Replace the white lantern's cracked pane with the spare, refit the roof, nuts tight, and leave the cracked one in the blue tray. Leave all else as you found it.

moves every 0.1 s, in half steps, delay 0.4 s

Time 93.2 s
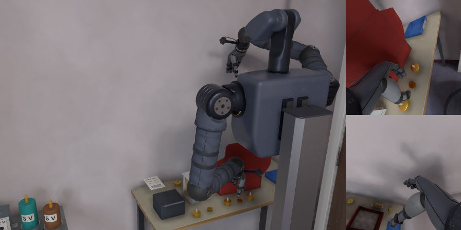C520 R574594657500600500484500599096t515488623i521606624m504606625r487607622l472604602e656569632 L580723598500600501464501407044t514483624i524424625m507423625r490459560l478460554e522670512

L378446490497508499500r500500502
L380446508498506501500l500500502
L390446537498506501500
L405450563498506501500l501500501
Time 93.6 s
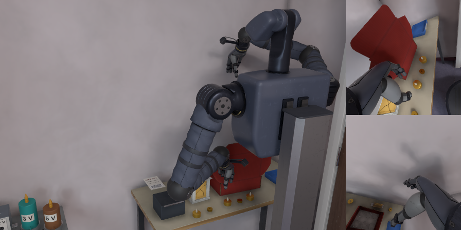C520 R574594657500600500484500599096t515488623i521606624m504606625r487607622l472604602e656569632 L558709591499600501458500409046t515484624i524423625m507423625r490460565l478461558e500663505

L433462588500506500500
L462480598501506497500
L484508573
L494530535
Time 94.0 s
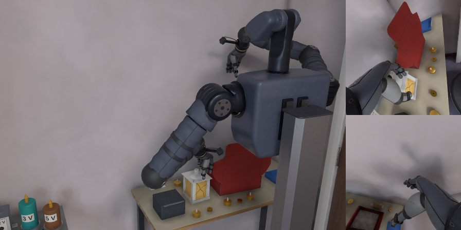C520 R574594657500600500484500599096t515488623i521606624m504606625r487607622l472604602e656569632 L535698598499600500454499411046t515484624i524423625m507423625r490459566l478461559e482652509

L501526509
L502510499
hold
hold
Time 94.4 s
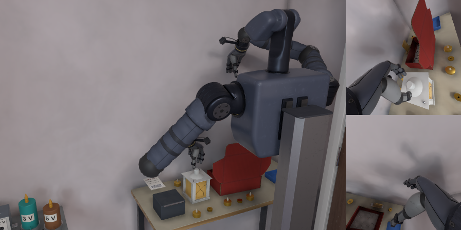C520 R574594658500600500484500599096t515488623i521606624m504606625r487607622l472604602e656569632 L530699613500600500451500413046t515484624i524423625m507423625r490459566l479461559e482651521

hold
L500512500t500496500i500504500m500504500
L501524497t500495500i500505500m500505500
L501530497t500495500i500505500m500505500
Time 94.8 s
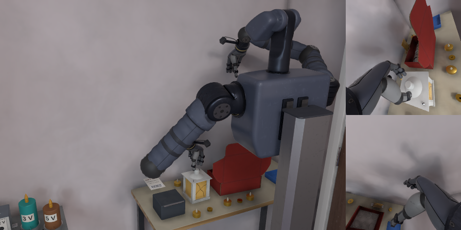C520 R574594657500600500484500599096t515488623i521606624m504606625r487607622l472604602e656569632 L530700613500600500452500413046t515484624i524423625m507423625r490459566l479461559e482652521

L501526497t499500500i500501500m499500500
L500516500t500495499i499503499m500502499r500500499
L500506500t500498500i500501500m500501500r500501500
Lt500496500i500502500m500502500
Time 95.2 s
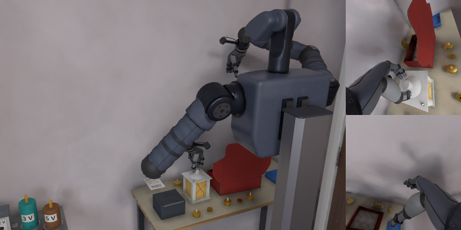C520 R574594657500600500484500599096t515488623i521606624m504606625r487607622l472604602e656569632 L530704613500600500452500413037t515480624i524428625m507427625r490459566l479461559e483653520

Lt501492499i500504500m500504500r500500498l500500498
Lt500498500i500501500m500501500r500499500l500501500
Lt500499500i500502500m500502500r500500501l500500501
Lt499499501i500504501m500504501
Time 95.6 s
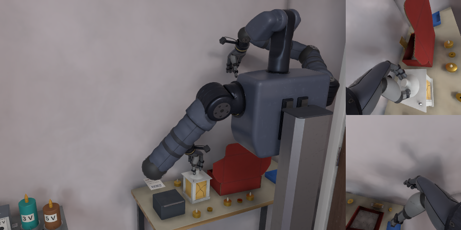C520 R574594657500600500484500599096t515488623i521606624m504606625r487607622l472604602e656569632 L530706613500600500452500413032t515477624i524430625m506429625r490460566l479461559e484653520

Li500504500
L500500500500502500500t500496500i500505500m500505500
Lt500495500i500501500m500505500
Lt500497499i500502499m500502499
Lt500493498i499504498m500503498r500499498l500500498
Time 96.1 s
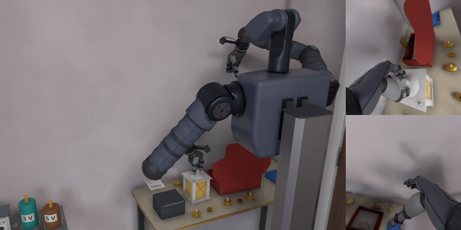C520 R574594657500600500484500599096t515488623i521606624m504606625r487607622l472604602e656569632 L530706613500600500452500413024t515473624i524434626m506433625r490460566l479461560e484653520

L500498500t501489496i499506498m500505497r500500497
L500496500t501489497r500500497l501500497
L500490500i499506499r500500497
L500486500r500500497l501499497
L502482499r500500497
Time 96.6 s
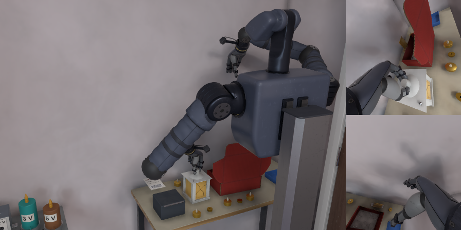C520 R574594657500600500484500599096t515488623i521606624m504606625r487607622l472604602e656569632 L530706613500600500451500413019t515470624i524436625m506436625r490460565l479461558e484653520

L502480499r500500497l500500498
L500480500r500500497l500500498
hold
L500496500r500499498l500499498
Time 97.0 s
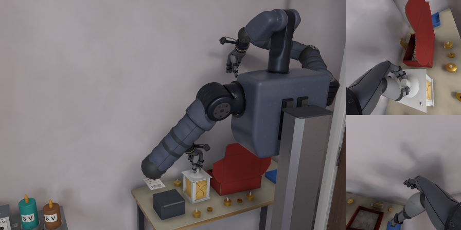C520 R574594657500600500484500599096t515488623i521606624m504606625r487607622l472604602e656569632 L530704613500600500451500413019t515470624i524436625m506436625r490460561l479460555e483653520

hold
L500498500
Lr499499499l500499499
Rr500499500
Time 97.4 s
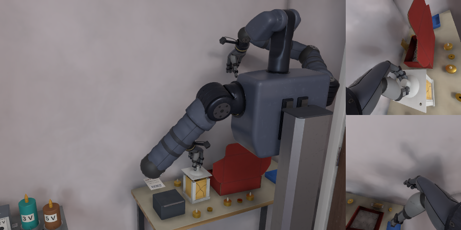C520 R574594657500600500484500599096t515488623i521606624m504606625r487607622l472604602e656569632 L530701613500600500451500413019t515470624i524436625m506436625r490459558l479460552e482652521

Ri501500500m501500500r500480501l501492504
Ri502500500m502500500r501448487l503463506 Lr500499499
Ri502500500r502438457l507439486
Rr502460448l506448460
Rr502488462l504475456
Rr501499488l500497475
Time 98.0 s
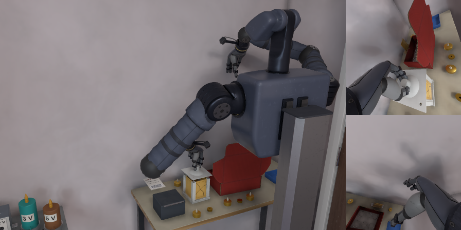C520 R574594657500600500484500599096t515488623i522605624m505606625r488580621l473590608e656569632 L530701613500600500451500413019t515470624i524436625m506436625r490458556l478458551e482652521

Rr500500498l500500492
R498504497t500504501i500493501m500496500r500500497l500501495 L497496499
R489530483500498500500t500512501i500485501m500488500 L487476499
R479560468501494497500i501486501m500488500 L470458498
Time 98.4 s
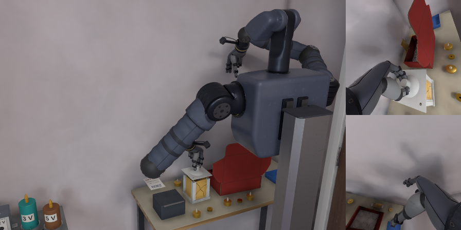C520 R574594657500600500484500599096t515488623i523606624m506606625r490540569l479538565e656569632 L530701613500600500451500413019t515470624i524436625m506436625r490458556l478458551e482652521

R466588453502492496500t500513500i501489500m500488500 L428472497
R458606444502492496500t500512500i500489500m500488500 L389498495
R453614440502492496500t500513500i500489500m500488500e457540512 L366514493
R453616440502490496500t500513500i500489500m501488500 L367518492
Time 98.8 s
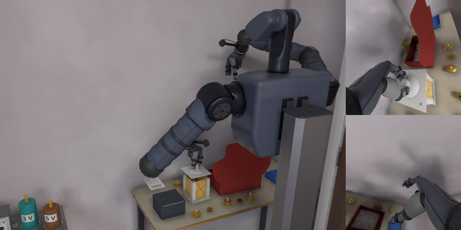C520 R572601654501600500482500598081t515498624i523592626m506596625r490540566l478539560e655571633 L527696613500600500451500413019t515470624i524436625m506436625r490458556l478458551e480650520

R457616440502490496500t500511500i500488500m501488500 L391516496
R460616440502490496500t500510500i500487500m500488500 L424512498
R460614440502490496500t500509500i500494500m500488500e434556498 L461504499
R460614440501490497500t500509500i500495500m500495500e433556494
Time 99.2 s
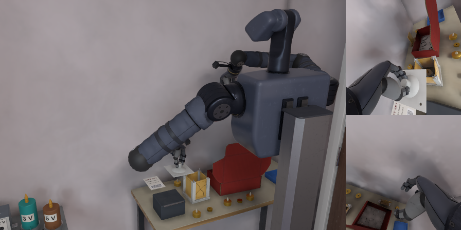C520 R562625642504600502475499597052t515513624i524578626m506581625r490540566l478539560e646581636 L501698611500600500451500413019t515470624i524436625m506436625r490458556l478458551e471640515

R457614440501492497500t500503500m500496500e432564488 L499500498
R456614438502492496500t500503500e430570482 L501500497
R456614438503490498500t500504499i499497499m500496499e430566475
R457616440503490498500t500502500i500500499m500499500
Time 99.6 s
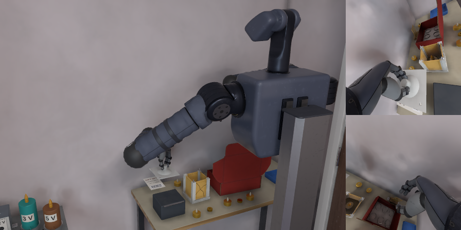C520 R553650629506600504468498595027t515525624i524567626m507567625r490540566l478539560e632593636 L490700611500600500451500413019t515470624i524436625m506436625r490458556l478458551e469638514

R458614441503490498500i500501500
R459614443503490498500e437570453
R463614448503492498500e456586445
R467608455503494498500e484610436
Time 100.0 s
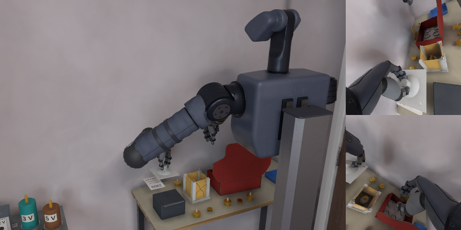C520 R544675616509599506462498592020t515529624i523564625m506564625r490540566l478539560e617608630 L490700611500600500451500413019t515470624i524436625m506436625r490458556l478458551e469638514

R482590469502496499500e504598445
R494562487e511564462
R502532499e511532481
hold
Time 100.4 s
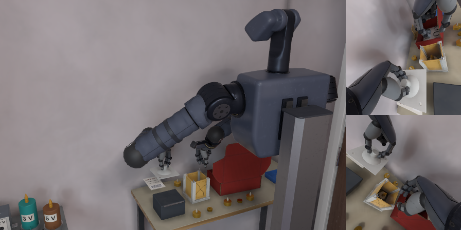C520 R535700604511599509456497590022t515529624i524566626m506565625r490540566l478539560e607628618 L490700611500600500451500413019t515470624i524436625m506436625r490458556l478458551e469638514

hold
hold
hold
hold
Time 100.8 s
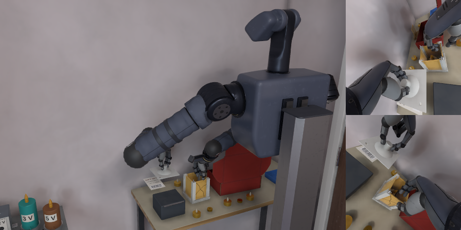C520 R535708603511599509455497589022t515529624i524566626m506565625r490540566l478539560e608637613 L490700611500600500451500413019t515470624i524436625m506436625r490458556l478458551e469638514

hold
hold
R500500500
hold
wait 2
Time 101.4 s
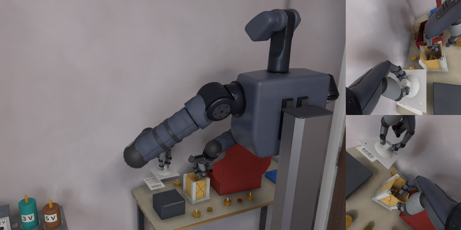C520 R534708603511599509455496589022t515529624i524566626m506565625r490540566l478539560e609636613 L490700611500600500451500413019t515470624i524436625m506436625r490458556l478458551e469638514

R499510503t500503499i500498499m500498499
R501522504t501515496i499492498m499493497r500500498l501500498e509520489
R499528503t500504499i500498499m500498499r499500500l501500500e514532481
R501528502t501513496i499494498m500494498r500500499l500500499e516534477
R501526502500498500500t499495502i501501501m500501502r500500501l500500501e513528479 Lt500490497i499506498m500504499r500499500
R502524499t500503499i500499500m500498500r500501500l500500499e509522484
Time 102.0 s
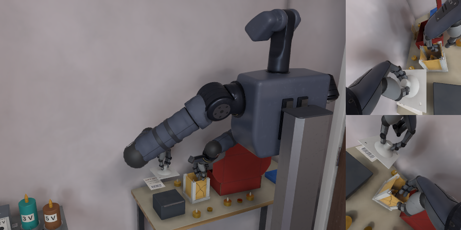C520 R534710603511599509455496589014t515533623i523563625m506562624r490540565l479539559e609638612 L490700611500600500451500413019t515470624i524436625m506436625r490458556l478458551e469638514

R500516500t502514494i499494498m500494497r500501498l500500498e503512491
Rt500495502i500501501m500502501r500500501l500500501
Rt499490503
Rt500494503i501505502m500503502r500500501l501500501
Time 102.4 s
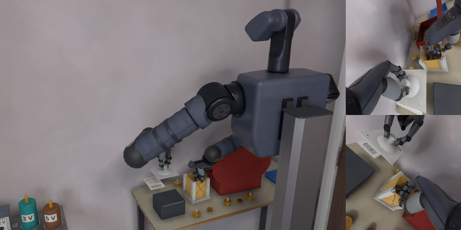C520 R534716603511599509455497589008t515537623i523560624m506560624r490540565l479539559e612644608 L490700611500600500451500413019t514470624i524436625m507436625r490457556l478458551e469638514

Rt500496501i500501501m500501501l501500500
hold
Rt500505500i500495500m500495500
Ri500494500e506508494
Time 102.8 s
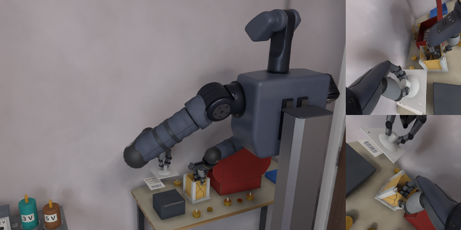C520 R534717603511599509455497589013t515533624i523561625m506561625r490540566l479539560e612645607 L490700611500600500451500413019t514470624i524437625m507436625r490457556l478458551e469638514

Ri500494500m500494500
Rt500505500i500493500m500495500e508514490
Rt500504500m500495500
R502500499t500502499i500497499m500499499 Lt502490497
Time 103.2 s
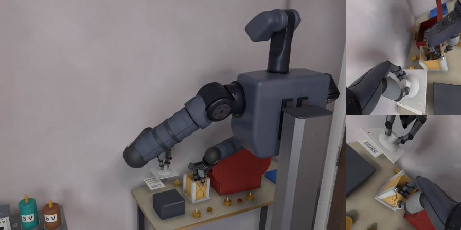C520 R534717604511599509455497589006t515536624i524558626m506557625r490541566l479539559e612645607 L490700611500600500451500413019t514470624i524437625m507436625r490457556l478458551e469638514

Rt501506498i499496498m500497498r500500499l500500499
Rt501511496i498494497m499495497r500500497l500500497
R502490499t501513495i498493497m499494497
R502470499t501513495i498492497m499493497r500500497l501500497
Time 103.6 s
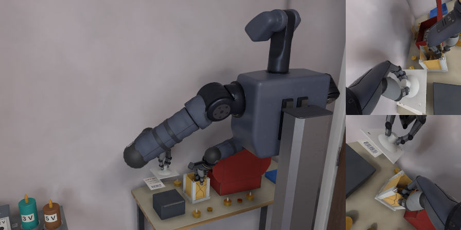C520 R534717604511599509455497589000t515538625i524553627m506554626r490541566l479539559e613647605 L490700611500600500451500413019t514470624i524436625m507436625r490457556l478458551e469638514

R500454500r500500497
R500446500l501501498
R502446499m500494497r500500497l500500498
R500446500
